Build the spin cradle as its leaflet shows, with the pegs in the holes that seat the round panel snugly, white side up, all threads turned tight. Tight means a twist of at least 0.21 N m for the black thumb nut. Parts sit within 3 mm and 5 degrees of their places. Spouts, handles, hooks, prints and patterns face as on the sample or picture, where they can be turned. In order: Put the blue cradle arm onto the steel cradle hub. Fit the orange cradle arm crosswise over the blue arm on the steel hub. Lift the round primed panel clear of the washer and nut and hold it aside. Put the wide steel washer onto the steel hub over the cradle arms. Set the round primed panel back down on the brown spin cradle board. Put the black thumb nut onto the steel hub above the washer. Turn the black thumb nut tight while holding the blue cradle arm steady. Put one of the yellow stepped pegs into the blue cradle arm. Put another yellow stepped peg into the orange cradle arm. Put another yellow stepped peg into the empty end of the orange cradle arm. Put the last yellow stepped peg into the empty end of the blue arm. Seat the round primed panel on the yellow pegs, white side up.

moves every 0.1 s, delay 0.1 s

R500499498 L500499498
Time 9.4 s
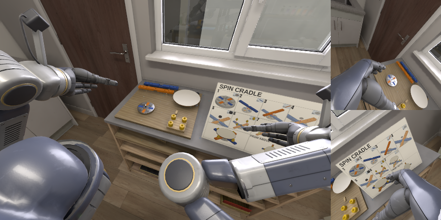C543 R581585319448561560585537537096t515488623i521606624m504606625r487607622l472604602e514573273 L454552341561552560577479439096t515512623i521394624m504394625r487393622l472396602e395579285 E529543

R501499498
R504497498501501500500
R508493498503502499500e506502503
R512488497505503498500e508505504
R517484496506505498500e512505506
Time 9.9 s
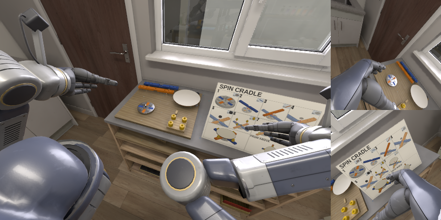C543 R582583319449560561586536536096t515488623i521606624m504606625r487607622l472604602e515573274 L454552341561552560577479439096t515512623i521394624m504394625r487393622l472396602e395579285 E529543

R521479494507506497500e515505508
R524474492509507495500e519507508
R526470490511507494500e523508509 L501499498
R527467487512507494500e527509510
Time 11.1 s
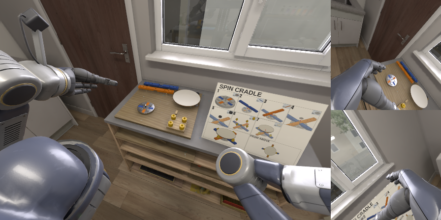C543 R610539302489534593598486516096t515488623i521606624m504606625r487607622l472604602e554585283 L454552341561552560577479439096t515512623i521394624m504394625r487393622l472396602e394579285 E529543

R492475479504500482500e549513487
R488481483501499481500e549513482
R485488486498499480500e549513477
R486493490495498480500e547510475
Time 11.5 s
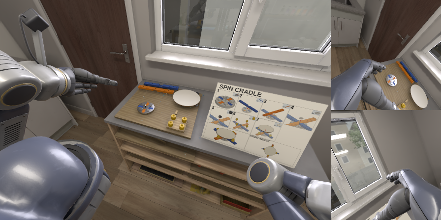C543 R606527293501532595588455514096t515488623i521606624m504606625r487607622l472604602e582592275 L454552341561552560577479439096t515512623i521394624m504394625r487393622l472396602e394579285 E529543

R488497493493498479500e545507471
R489499497491498479500e544505468
R491500501491497480500e542502465
R492502505491496483500e539500462
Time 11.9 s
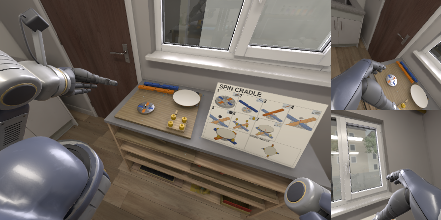C543 R602527292510540591572434521096t515488623i521606624m504606625r487607622l472604602e597594265 L454552341561552560577479439096t515512623i521394624m504394625r487393622l472396602e394579285 E529543

R492507508490494487500e536498459
R493511510490492491500e532497457
R494517512490491497500e528498455
R494523512489491502500e525496453
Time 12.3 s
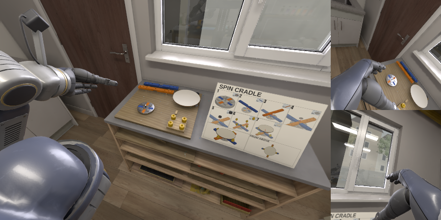C543 R598531296511553584553426540096t515488623i521606624m504606625r487607622l472604602e616593242 L454552341561552560577479439096t515512623i521394624m504394625r487393622l472396602e394579286 E529543

R496528510489491507500e519497453
R498532506489492512500e514498453
R499533503489494515500e511497454
R501533500489496517500e508496456
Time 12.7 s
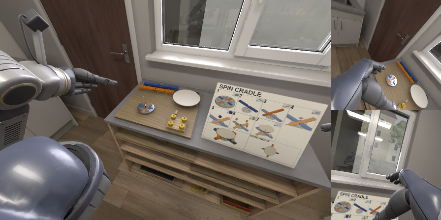C543 R595544300496566575554439557096t515488623i521606624m504606625r487607622l472604602e622592226 L454552341561552560577479439096t515512623i521394624m504394625r487393622l472396602e394579286 E529543

R503533497490497518500e503496458
R504531494491499519500e501497459
R504528492491500519500e499496462
R504525491492501519500e497495466
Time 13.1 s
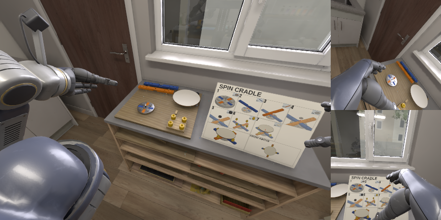C543 R596560299471573562566469568096t515488623i521606624m504606625r487607622l472604602e624590203 L454552341561552560577479439096t515512623i521394624m504394625r487393622l472396602e394579286 E529543

R504522491493503519500e496496469
R503520491495503518500e494497472
R503516491496503516500e494497476
R503513492496504514500e495497480
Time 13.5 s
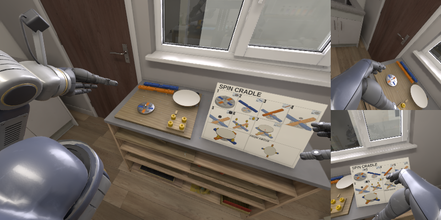C543 R596569295454569557573493568096t515488623i521606624m504606625r487607622l472604602e622589193 L454552341561552560577479439096t515512623i521394624m504394625r487393622l472396602e394579286 E529543

R503511493497503511500e495497484
R502508494498503509500e496498487
R502505495498502507500e497498491
R501503497499501504500e498498495
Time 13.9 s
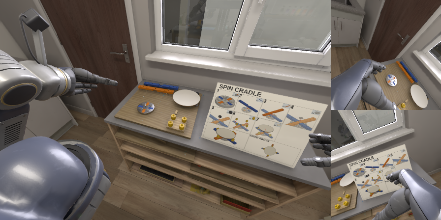C543 R597574293444561556576511563096t515488623i521606624m504606625r487607622l472604602e619587185 L454552341561552560577479439096t515512623i521394624m504394625r487393622l472396602e394579286 E529543

R500502498500501502500
R499500498
hold
hold
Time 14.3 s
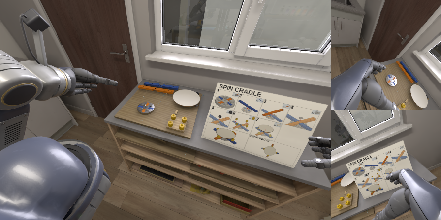C543 R598575292443560556577514563096t515488623i521606624m504606625r487607622l472604602e619588184 L454552341561552560577479439096t515512623i521394624m504394625r487393622l472396602e394579286 E529543

hold
hold
hold
R499499498
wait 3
B502502500
B508508500
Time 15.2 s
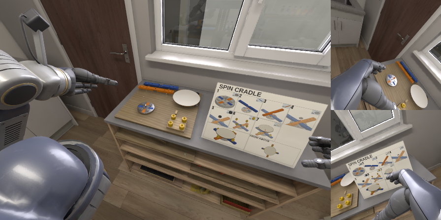C543 R598575292443560556577514563096t515488623i521606624m504606625r487607622l472604602e619588184 L454552341561552560577479439096t515512623i521394624m504394625r487393622l472396602e394579286 E529543

B517516499
R498500503 B527524499
B534530499
B540536498
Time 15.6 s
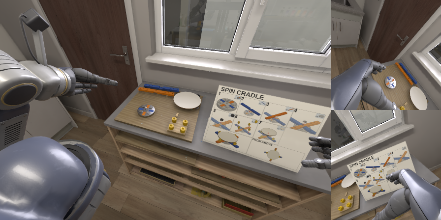C543 R597575292443560557577513563096t515488623i521606624m504606625r487607622l472604602e618588189 L454552341561551560577480439096t515512623i521394624m504394625r487393622l472396602e393580290 E529543

B544540498
B546542498
B546541498
B545540498
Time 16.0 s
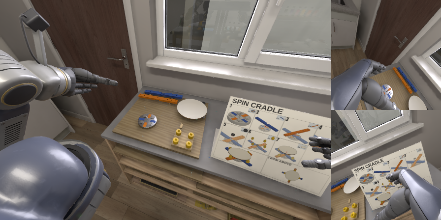C543 R598575292443560556577514563096t515488623i521606624m504606625r487607622l472604602e618588187 L454552341561552560577479439096t515512623i521394624m504394625r487393622l472396602e394579289 E529543

B542538499
B537534499
R500499497500500500500 B531528499
B523521499
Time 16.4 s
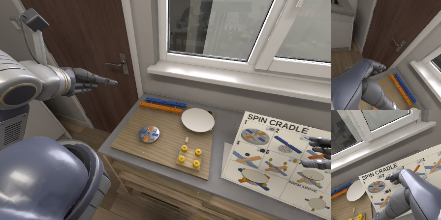C543 R598575291443560556577514563096t515488623i521606624m504606625r487607622l472604602e619588183 L454552341561552560577479439096t515512623i521394624m504394625r487393622l472396602e394579285 E529543

B514513499
hold
hold
hold
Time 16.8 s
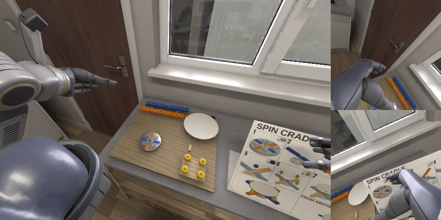C543 R598575291443560556577514563096t515488623i521606624m504606625r487607622l472604602e619588181 L454552340561552560577479439096t515512623i521394624m504394625r487393622l472396602e395579284 E529543

R500500499
hold
hold
hold
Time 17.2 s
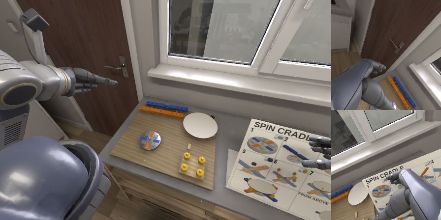C543 R598575292443560556577514563096t515488623i521606624m504606625r487607622l472604602e619588184 L454552341561552560577479439096t515512623i521394624m504394625r487393622l472396602e394579286 E529543

hold
hold
hold
hold
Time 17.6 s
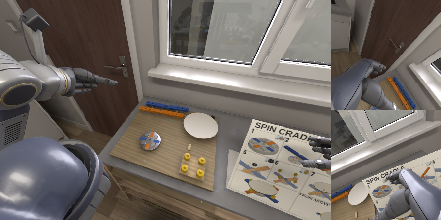C543 R598575292443560556577514563096t515488623i521606624m504606625r487607622l472604602e619588184 L454552341561552560577479439096t515512623i521394624m504394625r487393622l472396602e394579286 E529543

Lr500502500
Li501500500m501500500r500520501l501508504
Li502500500r501552487l503537506
Lm502500500r502563458l507561486
